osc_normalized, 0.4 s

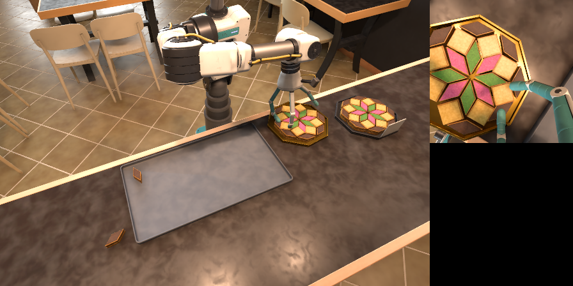R 467 69 45, 24 1 -97, 5 -100 0, 119, tips 0 -138 177, 19 11 200, -32 18 199. Base. Camera 950 -452 721, -59 26 -77, 44 90 -4

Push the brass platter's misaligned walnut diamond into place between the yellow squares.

[0.001, 0.003, -0.023, 0.000, 0.000, 0.000, -0.37, 0.000, 0.000, 0.000, 0.000, 0.000, 0.000, -0.004, 0.007, -0.005, 0.000, 0.000, 0.000]
